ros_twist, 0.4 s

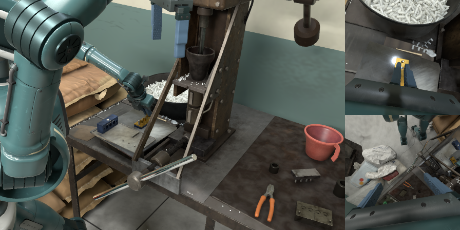R 358 -213 596, 0 0 -100, 0 100 0, 110. L 538 358 93, 42 27 -87, 55 -84 0, 9. Base. Camera 87 -818 800, 38 78 -49, 91 -41 6

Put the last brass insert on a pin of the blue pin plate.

right_twist: {linear: {x: 0.000, y: 0.000, z: 0.000}, angular: {x: 0.00, y: 0.00, z: 0.00}}
right_gripper: {position: 0.110}
left_twist: {linear: {x: -0.001, y: 0.000, z: -0.022}, angular: {x: 0.00, y: 0.00, z: 0.00}}
left_gripper: {position: 0.000}
cmd_vel: {linear: {x: 0.000, y: 0.000}, angular: {z: 0.000}}
